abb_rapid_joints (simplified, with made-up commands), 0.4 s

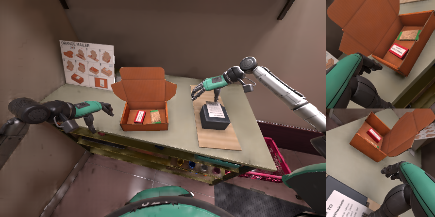R joints 43 58 -32 92 97 -76 -61, 504 -280 131, 10 1 -99, 24 97 4, 96, tips 15 -12 123, 21 106 124, 4 106 125, -12 107 122, -28 104 102. L joints 4 46 0 131 55 -75 -3, 420 212 129, 7 -4 -100, -82 57 -8, 86, tips 15 5 125, 20 -93 128, 4 -99 125, -12 -100 121, -27 -98 106. Torso joints 288. Base. Head -7 44. Camera 116 -10 521, 66 -9 -74, -12 -99 1
T_ROB_R: MoveAbsJ [43.1,58.4,-31.9,91.6,96.5,-75.9,-61.1], v10, fine, tool0;
T_ROB_R: g_MoveTo 96.0;
T_ROB_R: Set_thumb [14.6,-12.1,123.0];
T_ROB_R: Set_index [21.1,106.2,124.1];
T_ROB_R: Set_middle [4.0,105.8,124.8];
T_ROB_R: Set_ring [-12.2,106.8,122.0];
T_ROB_R: Set_little [-27.8,104.2,102.3];
T_ROB_L: MoveAbsJ [4.0,46.2,-0.2,131.0,55.2,-74.7,-3.0], v10, fine, tool0;
T_ROB_L: g_MoveTo 86.3;
T_ROB_L: Set_thumb [14.7,5.4,124.7];
T_ROB_L: Set_index [20.3,-92.8,127.7];
T_ROB_L: Set_middle [4.2,-99.1,125.4];
T_ROB_L: Set_ring [-12.3,-99.7,121.4];
T_ROB_L: Set_little [-27.4,-98.3,105.5];
Set_torso [287.6];
Set_base [0.0,0.0,0.0];
Set_head [-6.9,43.5];

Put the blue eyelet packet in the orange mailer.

T_ROB_R: MoveAbsJ [49.9,56.5,-33.4,71.6,97.5,-82.1,-69.1], v300, fine, tool0;
T_ROB_R: Set_thumb [14.6,-12.1,122.4];
T_ROB_R: Set_index [20.9,105.5,124.4];
T_ROB_R: Set_middle [4.1,106.0,124.8];
T_ROB_R: Set_ring [-12.1,106.7,122.0];
T_ROB_R: Set_little [-27.9,104.5,102.3];
T_ROB_L: g_MoveTo 86.2;
T_ROB_L: Set_thumb [14.9,5.4,124.7];
T_ROB_L: Set_index [20.5,-97.5,126.2];
T_ROB_L: Set_middle [4.2,-99.3,125.4];
T_ROB_L: Set_ring [-12.4,-100.0,121.3];
T_ROB_L: Set_little [-28.1,-99.1,104.6];
Set_base [0.0,-0.2,0.0];
